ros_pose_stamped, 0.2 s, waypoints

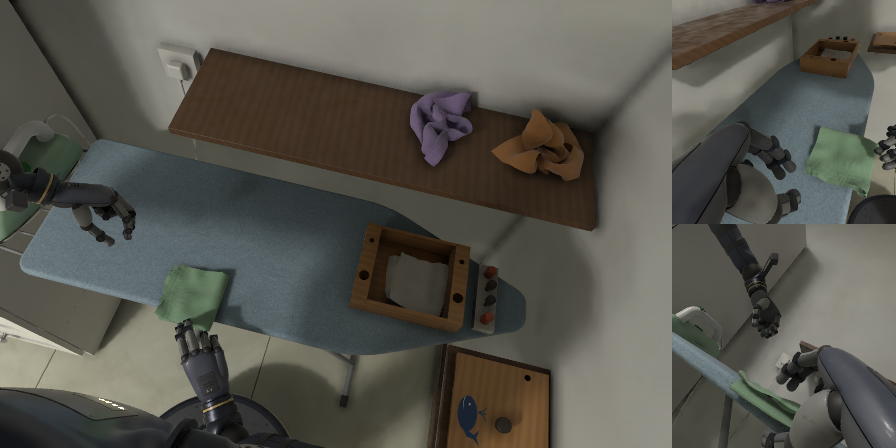R 291 29 885, 71 52 -47, 38 28 88, 52, tips 15 14 124, 24 80 125, 7 80 125, -10 40 66, -22 39 59. L 424 202 1009, -35 -36 -86, -71 70 0, 17, tips 15 -31 124, 24 -63 126, 6 -63 125, -10 -40 66, -21 -39 60. Base. Camera 120 -253 1833, 47 5 -88, 22 -97 7
right_pose: {position: {x: 0.2913, y: 0.0285, z: 0.8852}, orientation: {x: 0.389, y: 0.764, z: 0.460, w: 0.232}}
right_gripper: {position: 0.0515}
right_thumb: {thumb_x: 0.0146, thumb_y: 0.0137, thumb_z: 0.1239}
right_index: {index_x: 0.0240, index_y: 0.0802, index_z: 0.1251}
right_middle: {middle_x: 0.0065, middle_y: 0.0802, middle_z: 0.1250}
right_ring: {ring_x: -0.0100, ring_y: 0.0400, ring_z: 0.0660}
right_little: {little_x: -0.0216, little_y: 0.0390, little_z: 0.0595}
left_pose: {position: {x: 0.4237, y: 0.2016, z: 1.0092}, orientation: {x: 0.372, y: -0.891, z: 0.102, w: 0.240}}
left_gripper: {position: 0.0171}
left_thumb: {thumb_x: 0.0149, thumb_y: -0.0308, thumb_z: 0.1243}
left_index: {index_x: 0.0237, index_y: -0.0629, index_z: 0.1256}
left_middle: {middle_x: 0.0064, middle_y: -0.0629, middle_z: 0.1255}
left_ring: {ring_x: -0.0101, ring_y: -0.0404, ring_z: 0.0658}
left_little: {little_x: -0.0212, little_y: -0.0389, little_z: 0.0596}
base: {forward: 0.0000, left: 0.0000, turn_left: 0.000}

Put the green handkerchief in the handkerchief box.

right_pose: {position: {x: 0.2979, y: 0.0317, z: 0.8850}, orientation: {x: 0.389, y: 0.765, z: 0.459, w: 0.232}}
right_gripper: {position: 0.0514}
right_thumb: {thumb_x: 0.0147, thumb_y: 0.0137, thumb_z: 0.1239}
right_index: {index_x: 0.0239, index_y: 0.0803, index_z: 0.1251}
right_ring: {ring_x: -0.0102, ring_y: 0.0403, ring_z: 0.0652}
right_little: {little_x: -0.0214, little_y: 0.0390, little_z: 0.0596}
left_pose: {position: {x: 0.4238, y: 0.2018, z: 1.0091}, orientation: {x: 0.372, y: -0.891, z: 0.102, w: 0.240}}
left_gripper: {position: 0.0173}
left_thumb: {thumb_x: 0.0150, thumb_y: -0.0307, thumb_z: 0.1246}
left_index: {index_x: 0.0237, index_y: -0.0628, index_z: 0.1256}
left_ring: {ring_x: -0.0102, ring_y: -0.0405, ring_z: 0.0658}
left_little: {little_x: -0.0209, little_y: -0.0388, little_z: 0.0597}
